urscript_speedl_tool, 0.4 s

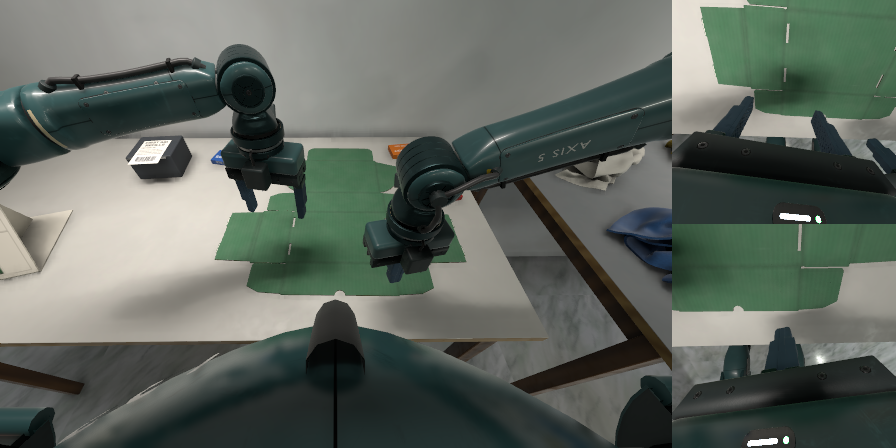R 98 377 219, 0 100 0, 98 0 21, 0. L -106 322 323, 0 100 0, 98 0 -18, 82. Base. Head 0 49. Camera 474, 0 75 66, 100 0 0

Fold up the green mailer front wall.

speedl(in_tool([-0.036, -0.132, 0.128, 0.00, -0.01, -0.87]), a=5) # right
rq_move(255) # right
speedl(in_tool([0.144, 0.081, 0.129, -0.01, 0.01, 0.89]), a=5) # left
rq_move(38) # left
set_base([0.000, 0.000, 0.000])
set_head([0.00, 0.00])
